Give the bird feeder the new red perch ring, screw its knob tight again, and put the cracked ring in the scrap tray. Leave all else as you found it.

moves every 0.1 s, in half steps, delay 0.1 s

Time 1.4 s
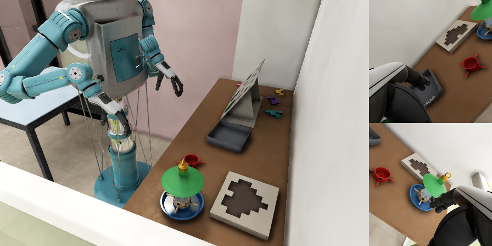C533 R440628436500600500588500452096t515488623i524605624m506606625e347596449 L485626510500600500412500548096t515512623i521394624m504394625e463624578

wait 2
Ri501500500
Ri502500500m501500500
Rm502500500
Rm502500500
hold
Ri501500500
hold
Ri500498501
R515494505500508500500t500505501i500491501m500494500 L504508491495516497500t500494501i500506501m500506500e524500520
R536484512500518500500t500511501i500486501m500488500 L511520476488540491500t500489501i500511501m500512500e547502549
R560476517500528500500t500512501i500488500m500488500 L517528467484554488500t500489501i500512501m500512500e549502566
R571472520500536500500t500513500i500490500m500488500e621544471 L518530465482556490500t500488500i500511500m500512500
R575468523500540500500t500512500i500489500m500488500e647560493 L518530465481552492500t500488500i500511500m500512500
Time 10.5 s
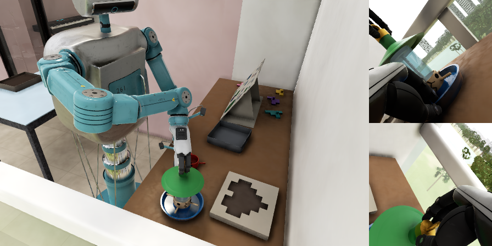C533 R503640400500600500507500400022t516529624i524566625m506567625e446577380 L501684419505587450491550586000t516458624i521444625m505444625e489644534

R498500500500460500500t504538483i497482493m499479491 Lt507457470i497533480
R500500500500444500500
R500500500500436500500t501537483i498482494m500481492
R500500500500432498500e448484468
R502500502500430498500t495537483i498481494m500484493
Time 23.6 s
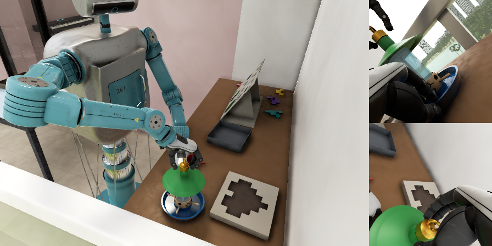C533 R503640400499600500600501506040t515519624i524574625m507574625e419568366 L501684419505586450492550586000t515459624i521445625m501445625e490644534

R502498498500600498500
R502500498500612500500e574508526
R502500500498618500500
R502500500498620500500e599508550
R500502500500622502500
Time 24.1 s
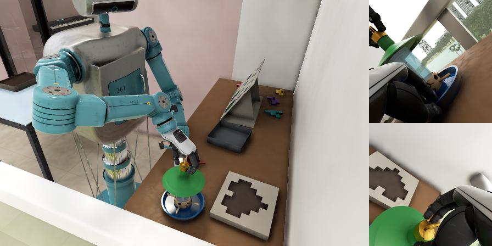C533 R504639400500600501562500421040t515519624i524574625m507574625e437572374 L501684419505586450492550586000t515459624i521445625m501445625e490644534

R500500500500622502500e589510562
R500502502499620504500e581482569 Lm504516491
R500502502499620504500e572462573
R500498502498614502500t500504500i500498500m500497500e559466568
R500496502498596500500t500510500i500492500m500491500e538482549
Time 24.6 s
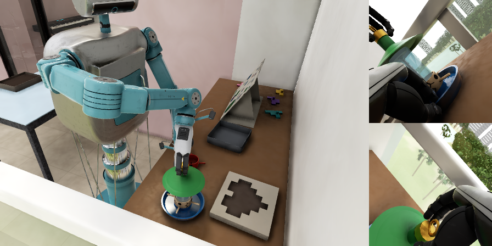C533 R504640400500600501468501405040t515519624i524574625m507574625e454569387 L501684419505586450492550586000t515458624i521445625m505445625e489644534

R500498500500568500500t500511500i500489500m500489500e527492535
R500500498500534500500t500502500i500500501m500499500
R500500498500510500500t501506498i499501500m499500499
Rt502513496i499498499m499497498
Rt502516495i499495498m500495497
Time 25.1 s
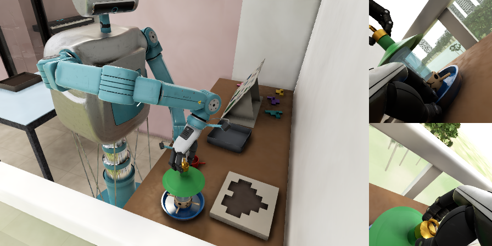C533 R504640400500600500425500434026t514526624i523568625m506568625e460567395 L501684419505587450492550586000t515458624i521445625m505446625e489644534

Rm500495498
Rt502516496i500493499m500492498
R498498498500492500500
R498498498500468500500
R498500498500438500500e483474484
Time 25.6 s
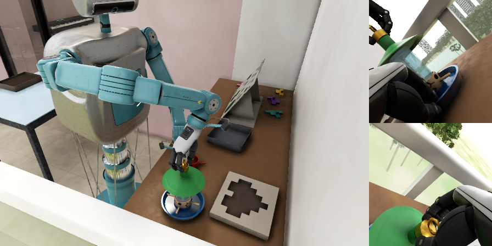C533 R504640400500600500432500427023t516528624i524565625m506566625e459566394 L501684419505586450492550586000t515458624i521445625m505446625e489644534

R498500500500408500500t501517495i499495498
R498498500500388500500
R498498498500378500500e445462453
R498498498500376500500
R498500500500376500500
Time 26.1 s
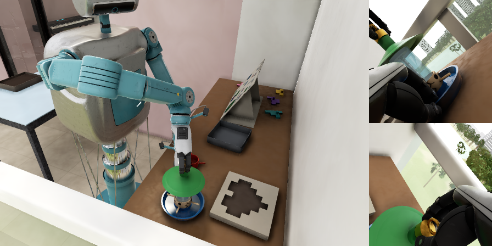C533 R504640400500600500521500402023t516528624i524566625m506566625e448557384 L501684419505586450492550586000t515458624i521445625m505446625e489645534

R498500500500376500500e407502430
R498498500500378500500e397526428
R498498500500380500500
R498498500500388498500t499516496e408530453
R498498500500398498500
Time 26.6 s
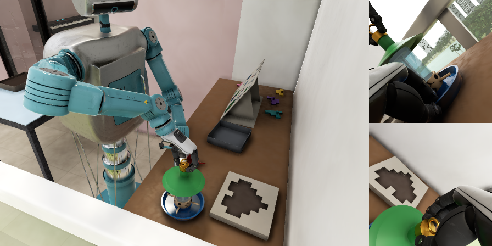C533 R503640400499600500596501472023t516529624i524566625m506567625e425562369 L501684419505586450492550586000t515458624i521445625m505446625e489644534

R498498500502410498500e456512484
R500498500500422498500
R500500498500432498500e491510496
R502498498500438498500e492534492
R500498498500438498500
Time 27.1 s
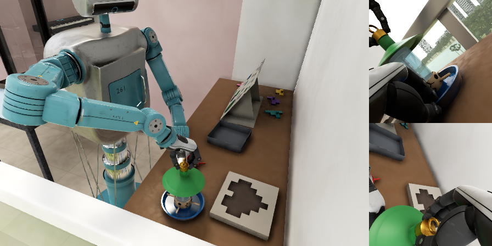C533 R503640400499600499592501539023t516529624i524567625m506567625e419566367 L501684419505586450492550586000t515458624i521445625m505446625e489644534

R500498498500436500500
R502498498500432500500
R502498498500424500500t498515495
R502498498500412500500
R502500500500402500500e573522530
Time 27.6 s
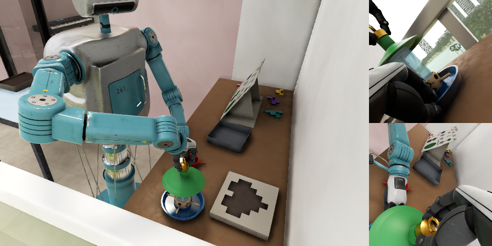C533 R503639400500600499556501583023t516529624i524567625m506567625e423575367 L501684419505587450492550586000t515458624i521445625m505446625e489645534

R502500500500390500500
R502498500500382500500
R502500500500380502500e608508575
R502500500498378502500
R502498502496376501500e588492585
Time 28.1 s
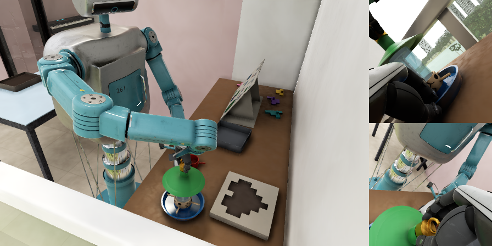C533 R504639399501600501449500586023t515529624i524567625m506567625e451580384 L501684419505587450492550586000t515458624i521445625m505446625e489644534

R502498502498378502500
R502498502498378502500
R502498502498384502500t499511497i499495499m500493498e528482539
R500498500496424501500t500504499i500498500m500498499
R500498500496478501500t500499500i500501500m500501500
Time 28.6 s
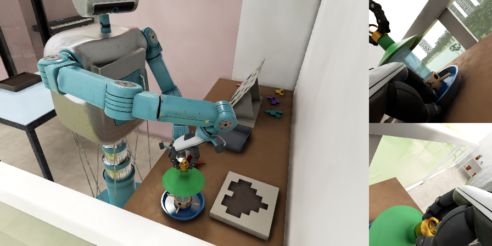C533 R504639400500600501400500506024t515528624i524567625m506568625e462577396 L501684419505586450492550586000t515458624i521445625m505446625e489645534

R498500500498544500500t500499500i500501500m500501500
R498500502498594500500t500499500i500502500m500502500e482510478
R498500500500616500500t500498500i500502500m500502500
R498500498500620500500t500494500i500506500m500505500
R498502498500620500500t500492500i500505500e429502423
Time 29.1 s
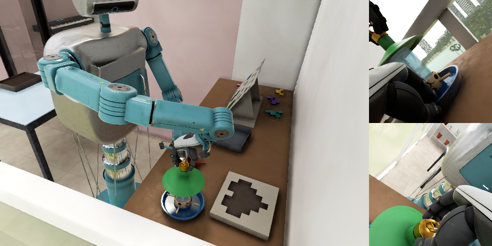C533 R504639400500600500432501573032t515524624i524571625m506572625e455579388 L501684419505586450492550586000t515458624i521445625m505446625e489644534

R500500498500620500500
R500498500500622500500t500498500e400490423
R498498500502622498500
R498500500502622498500e394474444
R498500500500618498500
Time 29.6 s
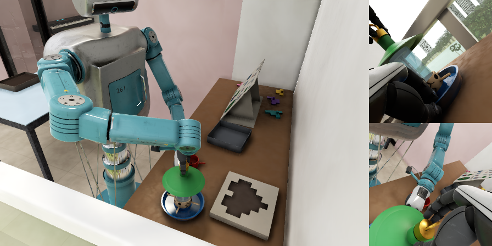C533 R504639400499600499524501597040t515519624i524574625m506574625e436577373 L501684419505586450492550586000t515458624i521445625m505446625e489644534

R500498502500600498500
R500500502501580496500 Lt506457471
R500500500500570498500e476450497
R500500502502566498500
R498498502502560500500e495460505
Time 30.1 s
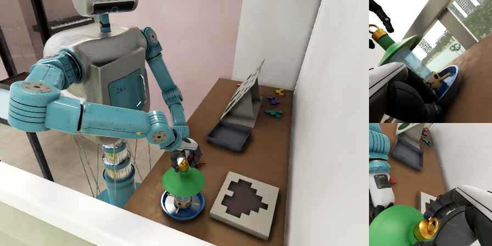C533 R504640400500600499590501544040t515519624i524574625m506574625e420564367 L501684419505587450492550586000t516458624i521445625m505446625e489644534

R498500502502558500500e491500496
R500500502500558500500e492526492 Le500500500
R500500500500564500500e495540493
R502498498498580500500
R502500498498596498500
